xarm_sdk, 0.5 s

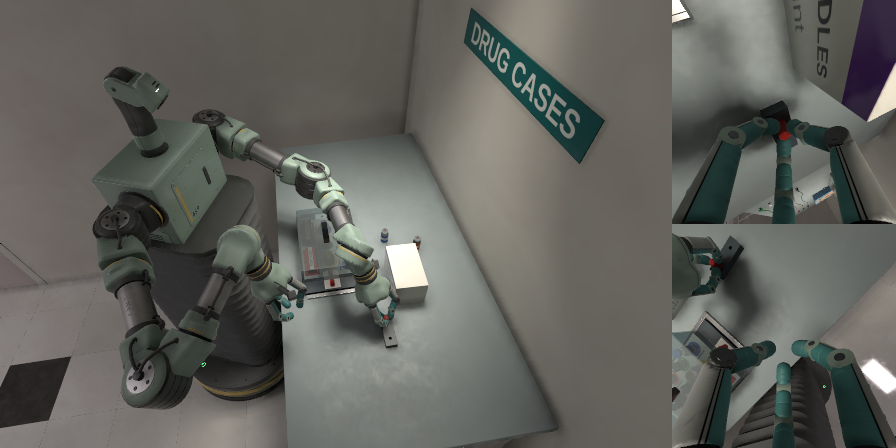R 436 -220 150, 34 0 -94, -79 -54 -29, 22, tips 0 -20 146, 17 9 147, -17 9 147. L 662 -133 37, 40 -18 -90, 76 61 22, 11, tips 0 12 146, 12 -7 146, -12 -7 147. Base. Camera 689 -615 947, -20 64 -74, 97 25 -4
right.set_servo_cartesian([436.1, -220.3, 150.1, -162.9, -10.6, -58.8])
right.set_gripper_position(134)
right.move_thumb(0.0, -19.5, 146.3)
right.move_index(16.6, 9.2, 146.8)
right.move_middle(-16.7, 9.3, 146.5)
left.set_servo_cartesian([662.1, -132.6, 36.8, 166.2, 22.3, 123.3])
left.set_gripper_position(65)
left.move_thumb(0.0, 12.4, 146.3)
left.move_index(11.9, -7.1, 146.4)
left.move_middle(-12.2, -7.1, 146.7)
base.move(0.0, 0.0, 0.0)

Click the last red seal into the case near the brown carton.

right.set_servo_cartesian([436.1, -220.5, 150.0, -162.9, -10.6, -58.8])
right.set_gripper_position(137)
right.move_thumb(0.0, -18.9, 147.0)
right.move_index(16.8, 9.4, 146.8)
right.move_middle(-17.1, 9.4, 146.6)
left.set_servo_cartesian([641.5, -107.8, 122.4, 166.4, 21.5, 120.4])
left.set_gripper_position(0)
left.move_thumb(0.0, -1.1, 138.9)
left.move_index(-6.5, 3.4, 134.0)
left.move_middle(5.8, 3.2, 134.9)
